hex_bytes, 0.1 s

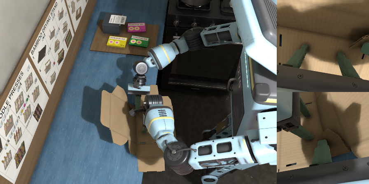R -22 1209 717, -8 71 -70, -99 -10 1, 0. L 13 1231 635, -19 98 0, 1 0 100, 72. Base. Camera 2048, -1 83 56, 100 1 0

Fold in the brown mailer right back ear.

7E97C975983C7F8812FFF800800800800800800576800800800
